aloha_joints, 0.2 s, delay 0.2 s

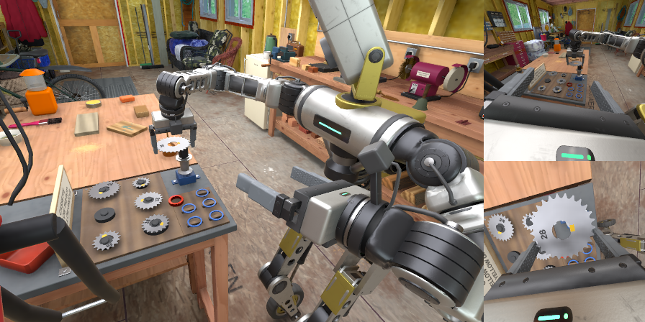R joints 94 64 -84 109 -94 108 136, 410 -336 153, 0 -23 -97, -100 4 -1, 105. L joints 24 54 4 124 -54 60 -50, 374 154 325, 23 -97 -7, -94 -20 -27, 110. Torso joints 412. Base. Camera 573 421 549, -41 -76 -51, -89 46 2
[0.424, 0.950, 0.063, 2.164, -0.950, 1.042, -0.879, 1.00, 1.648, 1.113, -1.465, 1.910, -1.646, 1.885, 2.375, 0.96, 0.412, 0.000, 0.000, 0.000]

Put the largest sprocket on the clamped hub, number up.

[0.423, 0.951, 0.063, 2.165, -0.951, 1.042, -0.879, 1.00, 1.634, 1.218, -1.453, 2.031, -1.628, 1.888, 2.391, 0.87, 0.412, 0.000, 0.000, 0.000]
